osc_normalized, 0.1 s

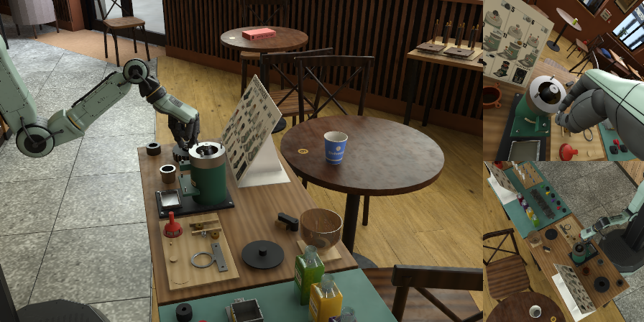R 594 -12 1025, 0 -2 -100, 91 -42 1, 0, tips 19 44 148, 21 71 150, 8 54 76, -13 51 68. Base. Camera 446 -1311 1680, 21 85 -49, 97 -25 -1

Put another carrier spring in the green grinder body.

[0.080, 0.087, 0.030, -0.001, 0.002, 0.041, 1.00, 0.000, 0.000, 0.000, 0.000, 0.000, 0.000, 0.000, 0.000, 0.000, 0.000, 0.000, 0.000, 0.000, 0.000, 0.000]
